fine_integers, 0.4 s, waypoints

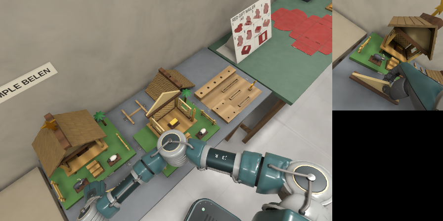R 583 153 83, 0 0 -100, 90 -43 0, 3, tips 15 37 124, 24 55 126, 6 55 125, -10 40 59, -20 38 54. Base. Camera 291 56 897, 29 -42 -86, -84 -54 -2
58333,15313,8286,26499,16810,-39,309,1482,3714,12414,2407,5499,12560,609,5547,12533,-973,4049,5910,-2045,3812,5437,0,0,0

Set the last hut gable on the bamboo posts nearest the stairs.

55537,5935,18933,26212,17259,-5,0,1677,5236,11881,2221,4693,12265,551,4826,12178,-987,4056,5867,-1984,3804,5455,12,-16,0
